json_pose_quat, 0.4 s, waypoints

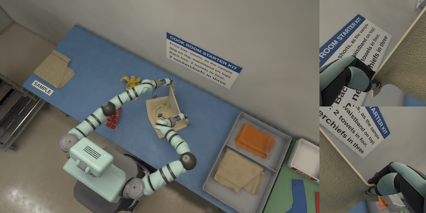R 582 -231 247, 41 -26 -88, 74 -47 48, 0, tips 9 34 105, 18 39 104, 4 44 106. L 750 -26 248, 48 -15 -86, -66 58 -47, 0, tips 12 -32 105, 19 -43 106, 3 -41 105. Base. Camera 128 -360 1707, 28 20 -94, 52 -85 -2
{"right": {"position": [0.582, -0.231, 0.247], "rotation": [0.219, 0.850, 0.464, 0.120], "gripper": 0.000, "thumb": [0.009, 0.034, 0.105], "index": [0.018, 0.039, 0.104], "middle": [0.004, 0.044, 0.106]}, "left": {"position": [0.750, -0.026, 0.248], "rotation": [0.190, -0.421, 0.868, -0.179], "gripper": 0.000, "thumb": [0.012, -0.032, 0.105], "index": [0.019, -0.043, 0.106], "middle": [0.003, -0.041, 0.105]}, "base": [0.000, 0.000, 0.000]}

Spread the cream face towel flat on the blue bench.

{"right": {"position": [0.574, -0.227, 0.207], "rotation": [0.177, 0.861, 0.468, 0.095], "thumb": [0.018, 0.073, 0.082], "index": [0.014, 0.017, 0.091], "middle": [0.004, 0.029, 0.098]}, "left": {"position": [0.744, -0.018, 0.207], "rotation": [0.167, -0.429, 0.877, -0.139], "thumb": [0.018, -0.070, 0.083], "index": [0.014, -0.017, 0.091], "middle": [0.004, -0.029, 0.098]}}
